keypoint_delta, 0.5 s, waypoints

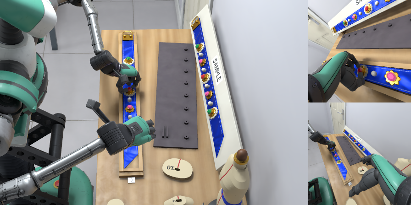R -51 1029 873, -23 91 36, 77 -6 64, 96, tips 15 -12 123, 21 106 124, 4 106 125, -13 107 122, -28 104 102. L -65 1277 1314, 1 100 0, -76 0 -65, 7, tips 17 -30 107, 18 -61 109, 6 -44 67, -10 -40 59, -21 -39 54. Base. Camera 1305, 2 71 70, 100 -2 0

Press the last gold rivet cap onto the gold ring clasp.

R500500500t500500500 L501501501502501507496501493t502483491i504518489m500499496r499499498l500499498 B500500500
